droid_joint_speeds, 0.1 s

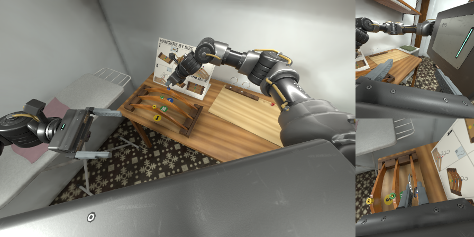R joints 78 28 -79 88 -54 -15 -88, 663 -84 175, 42 48 -77, 75 -66 0, 14. L joints 35 63 -31 142 -35 31 -107, 299 130 347, -20 -97 -12, -98 21 -6, 110. Torso joints 783. Base. Camera 118 -16 644, 52 -12 -84, -22 -97 0

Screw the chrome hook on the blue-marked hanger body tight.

[0.40, -0.43, -0.16, -0.57, -0.77, 0.37, 0.20, 0.87, 0.01, -0.01, 0.00, 0.01, -0.01, -0.02, 0.01, 0.00, 0.000, 0.000, 0.000, 0.00]
